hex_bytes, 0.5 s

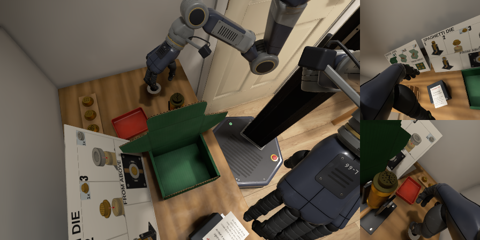R -37 547 409, 0 100 0, -84 0 -54, 43, tips 15 17 125, 24 75 125, 6 75 125, -10 40 66, -22 39 59. L 165 329 36, 0 100 0, 68 0 74, 96, tips 15 12 123, 21 -106 124, 4 -106 125, -13 -107 122, -28 -104 102. Base. Camera 716, 4 90 43, 100 -4 0

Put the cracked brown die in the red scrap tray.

BD281F4357F87FD7858D880080080080080C80080D814807800800800800800800800800800800800800000800800800800800800800800800800800800800800800800800800
